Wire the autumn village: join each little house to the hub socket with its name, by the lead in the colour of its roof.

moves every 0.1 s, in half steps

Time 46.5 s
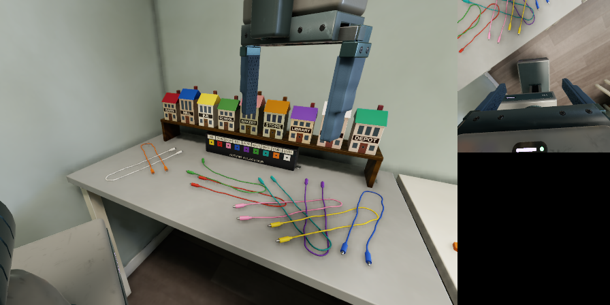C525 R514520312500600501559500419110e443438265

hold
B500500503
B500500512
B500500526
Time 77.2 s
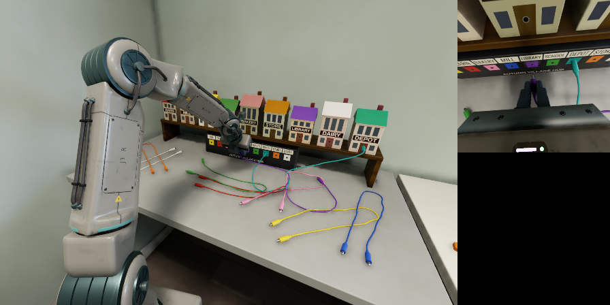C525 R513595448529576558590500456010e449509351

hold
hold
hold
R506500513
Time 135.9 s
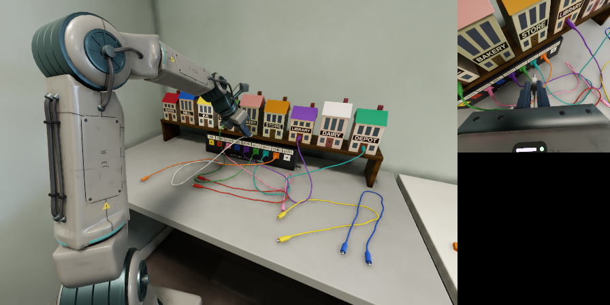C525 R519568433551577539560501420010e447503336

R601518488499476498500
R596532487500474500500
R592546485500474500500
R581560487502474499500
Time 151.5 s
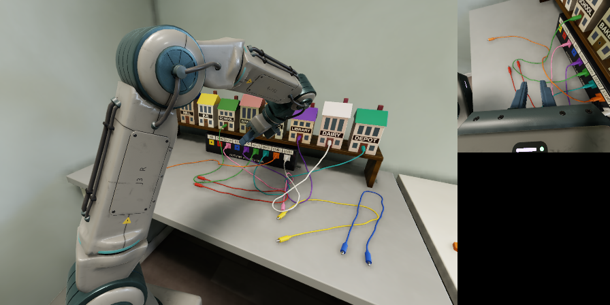C525 R509566409447574541560500580024e475506328

R425514501500462500500
R425514501500464500500
R425514504500464500500
R426514503499462498500
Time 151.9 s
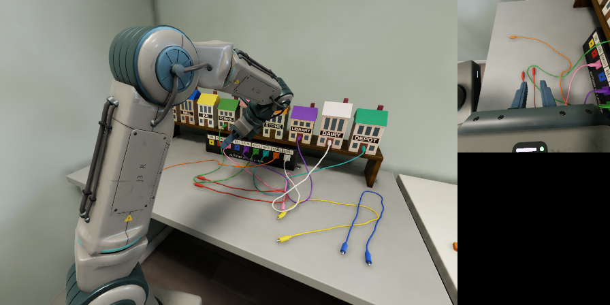C525 R492569410438575525536499593024e472506330

R426516503499462498500
R426518503500462500500
R426518503500464500500
R426518505500464500500
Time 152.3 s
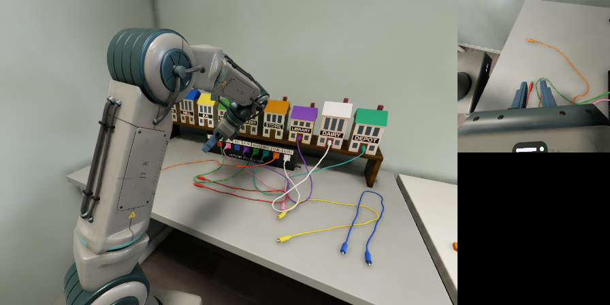C525 R476573410435575506509499600024e470506333

R426520505500462500500
R427522504500462500500
R427522504499462498500
R429520506499464498500
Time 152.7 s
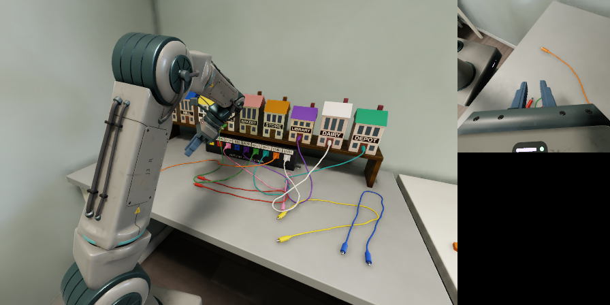C525 R460578411436576487480500598024e469507339

R430522508500464500500
R427524507500462500500
R427524507500462500500
R430524508500464500500
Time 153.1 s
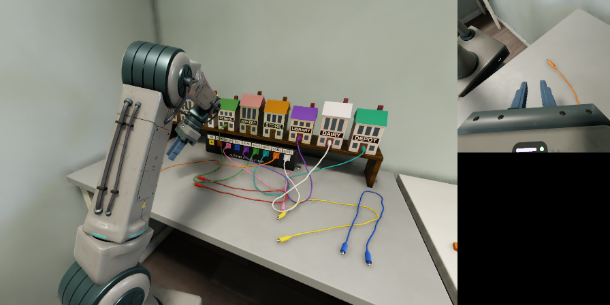C525 R444583413442576470453500588024e468510347

R430526508502464499500
R430528508502464499500
R431530509500464500500
R434532510500462500500
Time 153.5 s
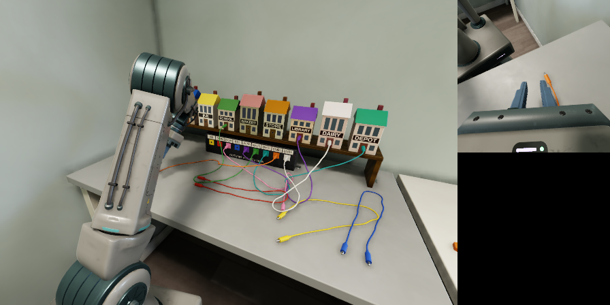C525 R429590415453576455431500572024e465515357

R438534509500462500500
R444536507500464500500
R462532505501470502500
R480524502503478500500
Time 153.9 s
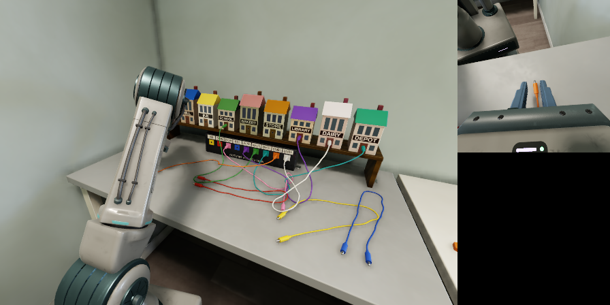C525 R419597416466576445415499552024e461521367

R494514499502488499500
hold
hold
hold
R500512500
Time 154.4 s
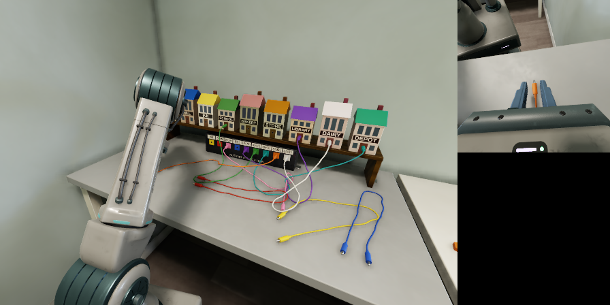C525 R418598416468577444413500549024e460522369

R500524500500498500500
R500532500
R499534498
R502530499
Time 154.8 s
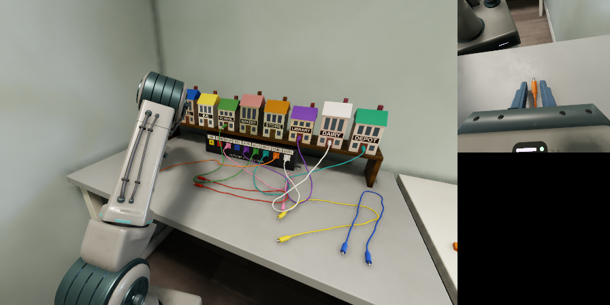C525 R418604416468577444413500549024e461525371

R502522499
R500512500
hold
hold
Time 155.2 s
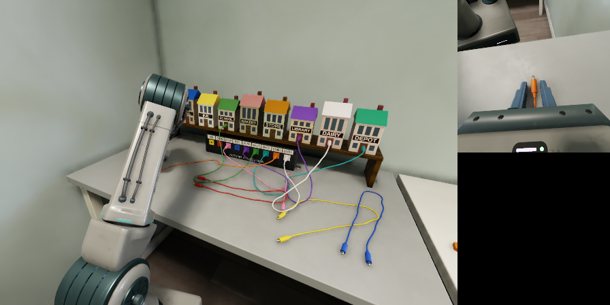C525 R418607416468577444413500549024e461525372

R502500499500500500476
hold
hold
hold
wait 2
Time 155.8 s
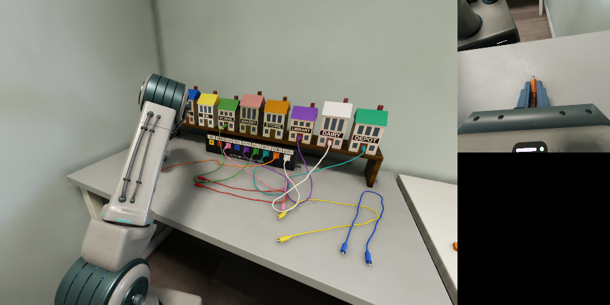C525 R418607416468577444413500549010e461525372

R501484502500504500500
R506468501500510500500
R514456500500520500500
R523454501500528500500
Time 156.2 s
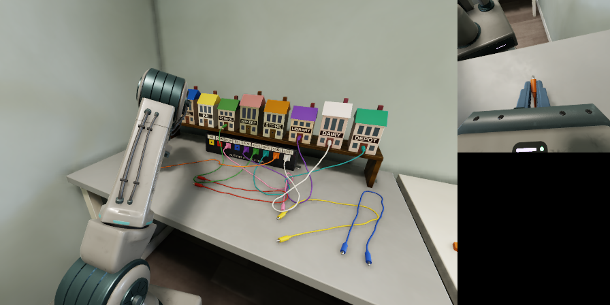C525 R420600416463577448419500558010e462522369

R531456503500534500500
R537460504500538500500
R542464505500538503500
R547468504500536503500
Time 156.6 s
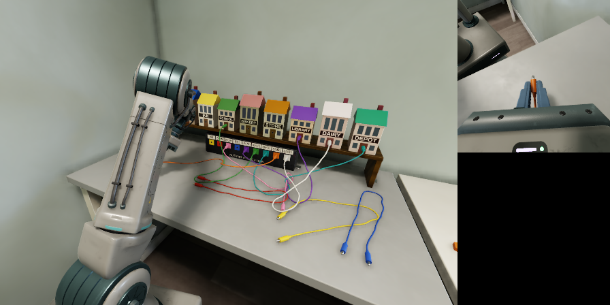C525 R429592417449576460438499578010e466516359

R549472505500536500500
R548476503499538498500
R549478505500538500500
R552480505500536500500
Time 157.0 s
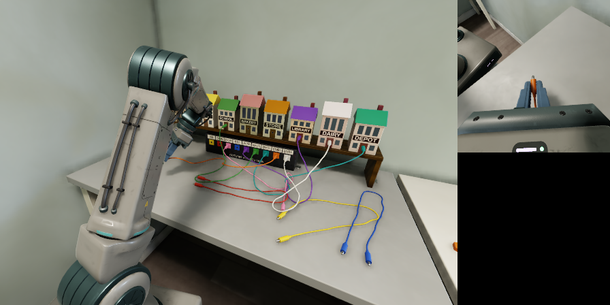C525 R440587418440576476462499592010e468512351

R552480505500536500500
R551482506500536500500
R552484505500538500500
R553484507500538500500
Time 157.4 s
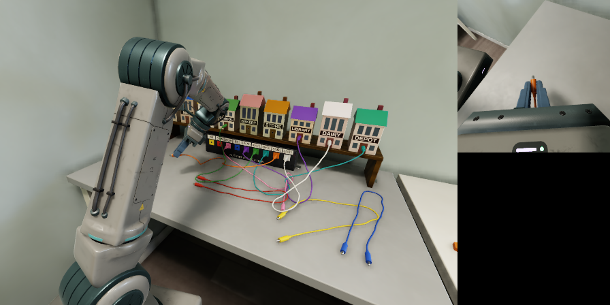C525 R451583419436576493489499599010e469509343

R553484507500536500500
R553486507500536500500
R552486505500538500500
R552486505500538500500
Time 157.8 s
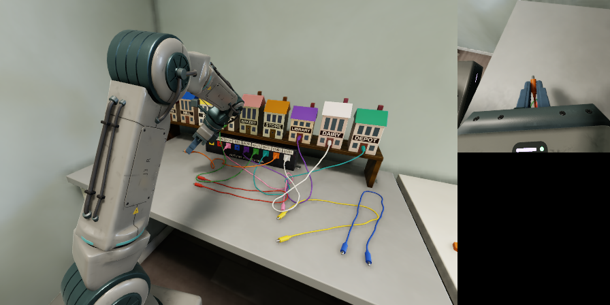C525 R463580420436576512518500598010e468507337

R553488507500536500500
R555490508500536500500
R553488507500538500500
R553488507502538499500
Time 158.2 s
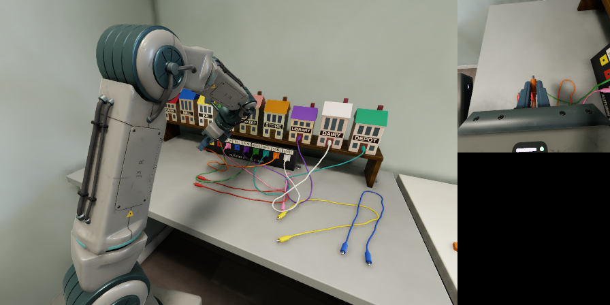C525 R475577422442576529544500590010e468505333

R555490508500538497500
R555490508499538498500
R553490507500536500500
R555490508500536500500
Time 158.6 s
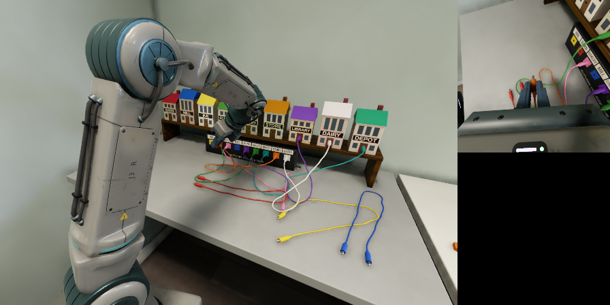C525 R487575424452576544567500574010e466504329

R555492508500538500500
R555492508500538500500
R555492508500538500500
R556492510502538499500
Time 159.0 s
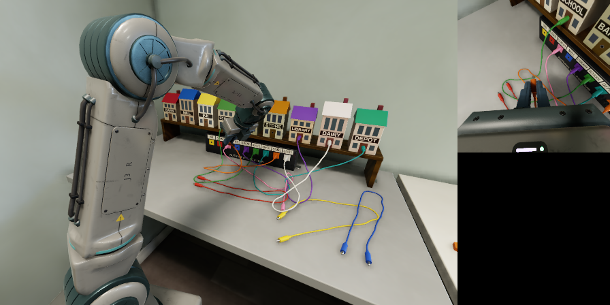C525 R499573426467576555586500552010e465503328

R554492511502538499500
R553492509500536500500
R554492511500536500500
R554494511500538500500
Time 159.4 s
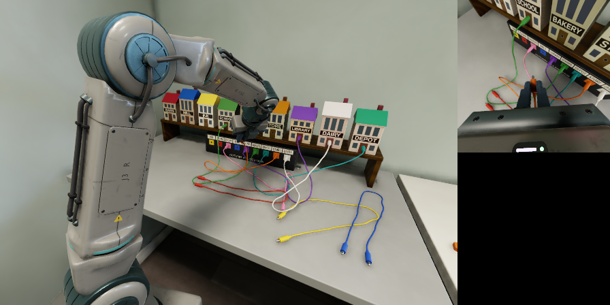C525 R511572428483576563597500526010e465503327

R554494511500538500500
R555494513500538500500
R554496514502538499500
R553498517500538497500
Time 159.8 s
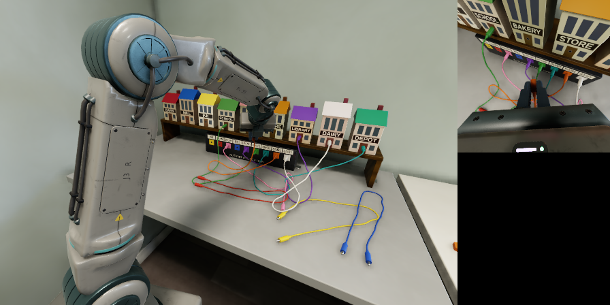C525 R522571431502576565600500497010e465503328

R553498517499536498500
R553498519500536500500
R552500522500538500500
R546504524500538500500
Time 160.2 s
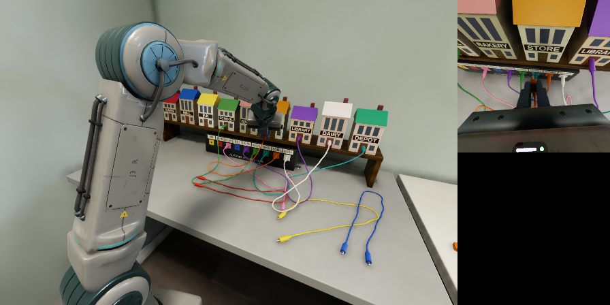C525 R534571435519576562595500470010e467505333

R534504525502532499500
R522504521502524499500
R511502512500514500500
hold
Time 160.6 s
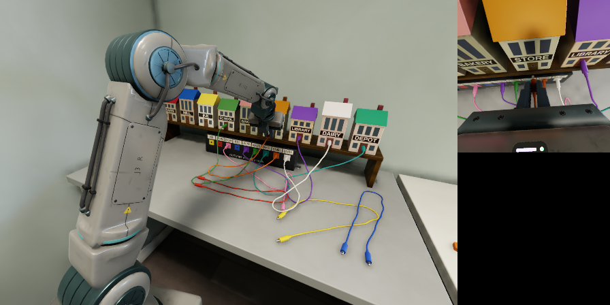C525 R538571439528576558590500456010e467506338

hold
R499502498
R501502502
R505500511
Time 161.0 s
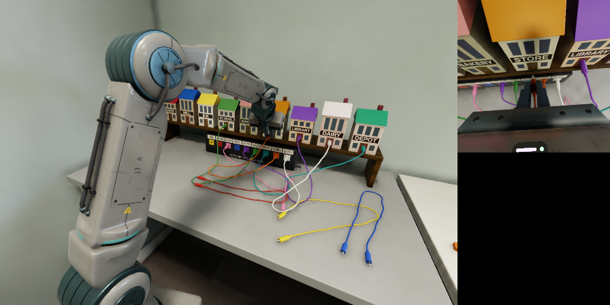C525 R538571439528576558590500456010e467507339

R510500522
R512502524
R511500519
R509498516
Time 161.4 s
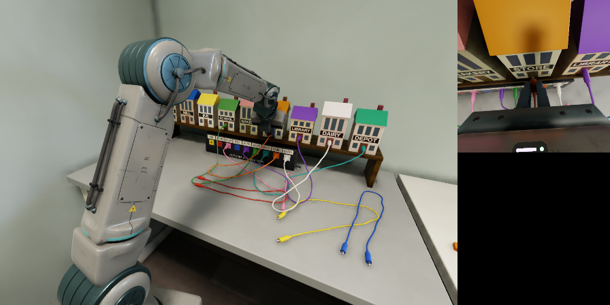C525 R540572444528576558590500456010e469509343

R507500517502500499500
R508502521
R510502525503500498500
hold
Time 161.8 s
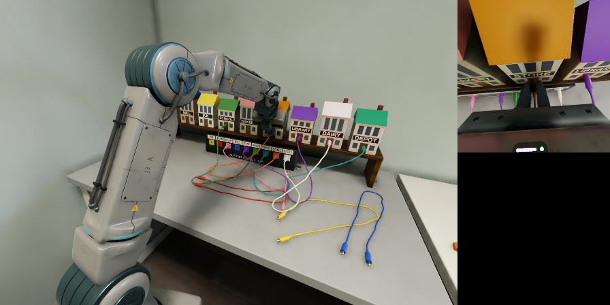C525 R541572446529576558590500456010e470510345

R506502515
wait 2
R502500506502500499500
R500500500
R499500498
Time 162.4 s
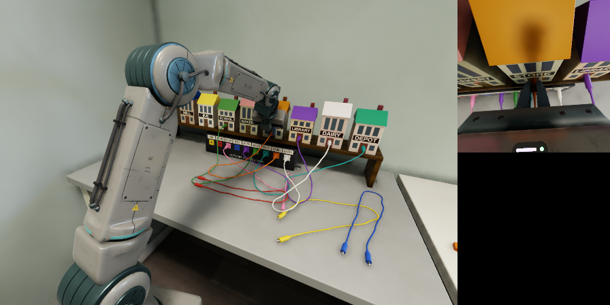C525 R541572446529576558590500456010e470510345

R499500498500498500500
hold
hold
hold
hold
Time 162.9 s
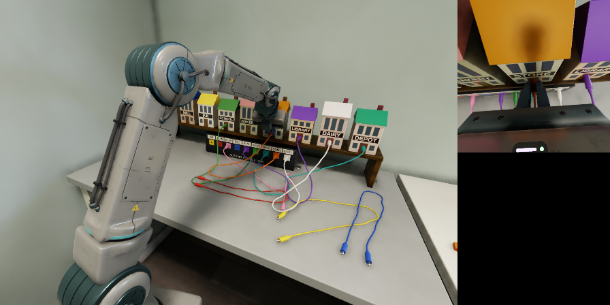C525 R542572446528576559590500457010e470510345

R499500498501500502514
hold
hold
hold
R497494495499498498500
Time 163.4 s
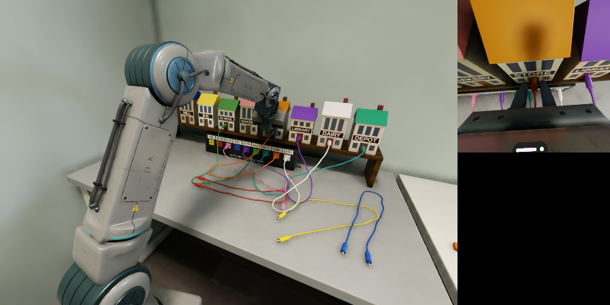C525 R541572446528576559590501457024e470510344

R492484486499494498500
R479474473500486500500
R468472461501476502500
R456476455503468500500
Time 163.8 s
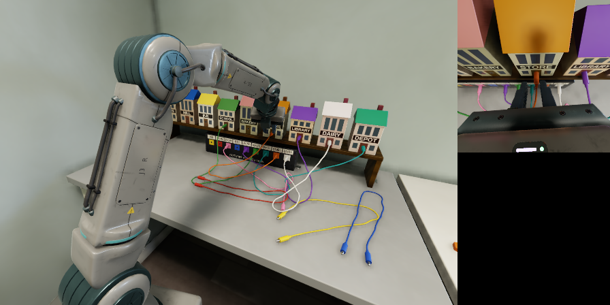C525 R537567441522576562594500466024e469507338

R449486455502464499500
R446494457502464499500
R444502458503464500500
R443506460501464502500
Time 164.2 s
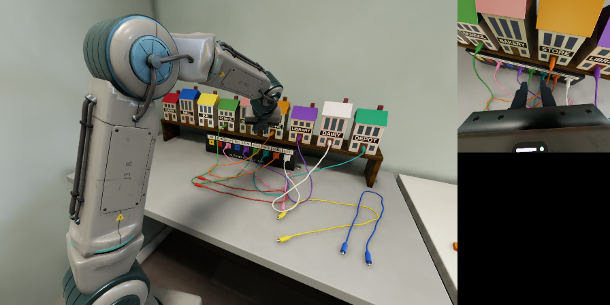C525 R526565431505574567600500492024e465503328

R442512462500464500500
R442516465502464499500
R442518465503466500500
R443522467501466502500
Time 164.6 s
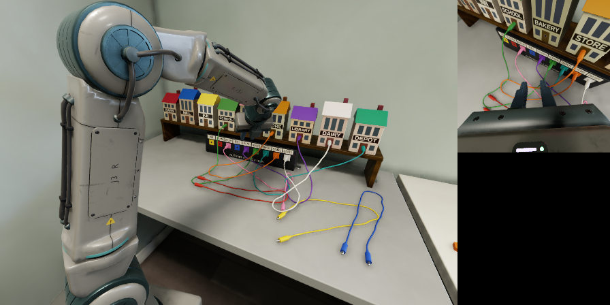C525 R513568423488573567598499519024e461501322

R444526468501464502500
R444526468501464502500
R444528468501464502500
R445532470501464502500
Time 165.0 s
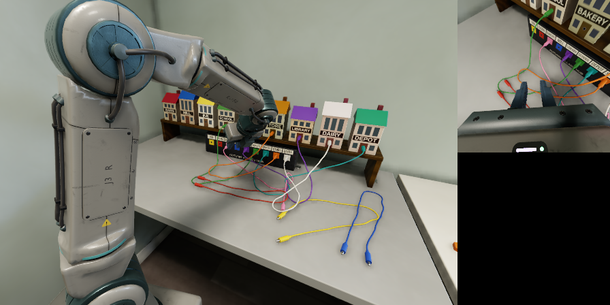C525 R500574416470572562590499544024e460501321

R446534472501464502500
R446534472501464502500
R446536474501464502500
R447540476501464502500
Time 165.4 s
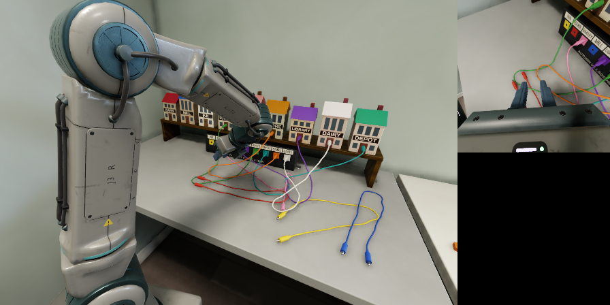C525 R489582410454571553575499566024e461501322

R450542477500466500500
R454546479500466500500
R457550481500464503500
R470546485500468503500
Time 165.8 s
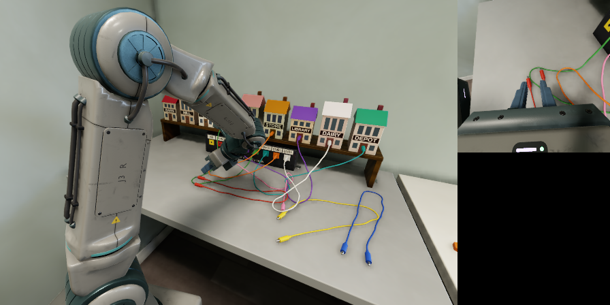C525 R478592405441571539555500584024e465503326

R482536491501474502500
R492522496501480502500
hold
hold
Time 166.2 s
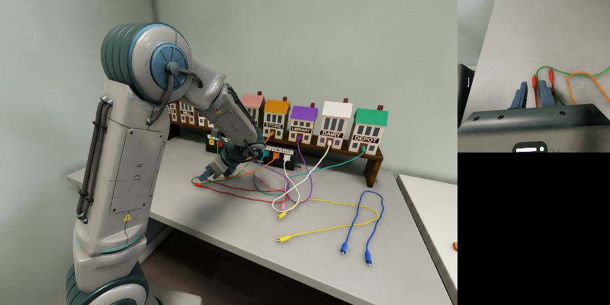C525 R476597404435570530542500591024e470505330

R499500498
hold
R493506505500500500494
R480518509
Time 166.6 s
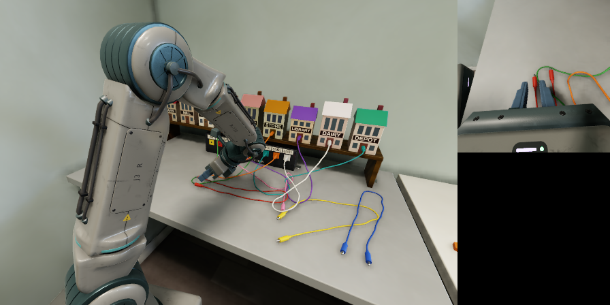C525 R475598405435570531542500591018e470505330

R475530513499502498500
R480534509
R486532505
R494526502
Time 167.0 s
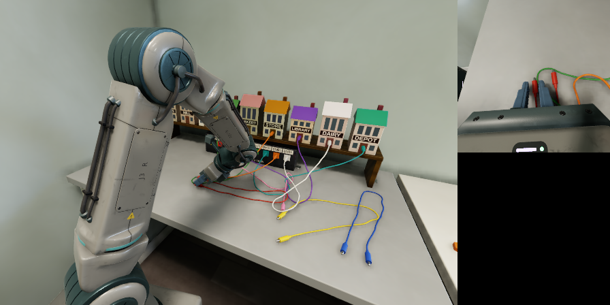C525 R471604407436570531543500590018e472506333

R500516500
hold
R500502500
R500500500500500500482
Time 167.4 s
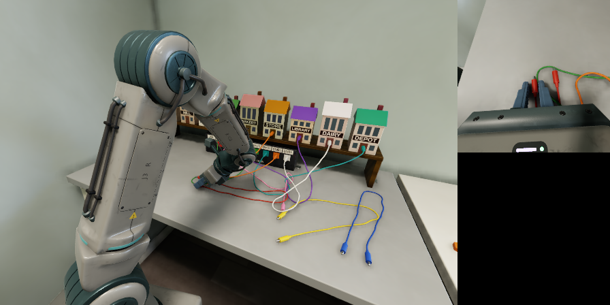C525 R471607407436570531543500590018e473507334

hold
hold
hold
hold
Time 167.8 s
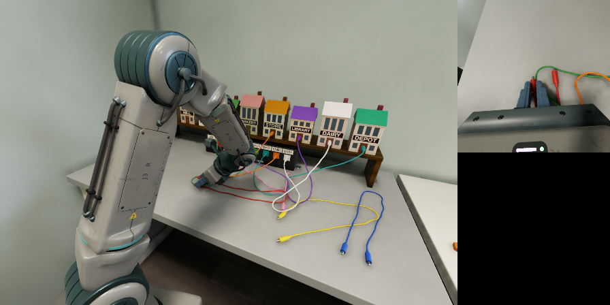C525 R471607407436570531543500590010e473507334

hold
R488490501
R476478500
R456470496499500498500
